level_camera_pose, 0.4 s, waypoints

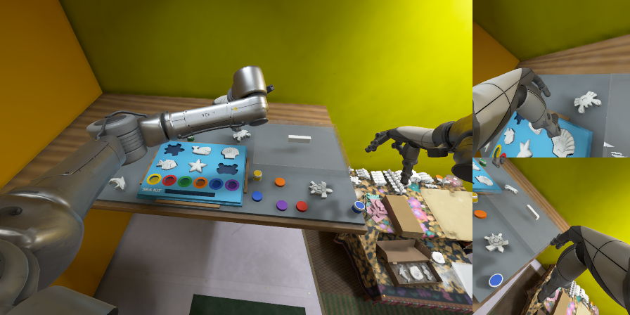R 412 435 408, 0 100 3, -23 -3 97, 104, tips 9 -10 133, 26 112 135, 6 113 135, -11 43 71. L -26 467 622, -2 100 2, 64 3 -77, 27, tips 15 -21 122, 17 -80 123, 7 -47 80, -11 -43 72. Base. Head 15 46. Camera 574, 0 71 70, 100 0 0
R603609352500600503477497597104t500500500i500500500m500500500r500500500 L494617405498600502564503423027t500500500i500500500m500500500r500500500 B500500500 E500500

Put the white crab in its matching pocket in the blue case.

L494617405498600502564503423061t495522513i503474513m498477546
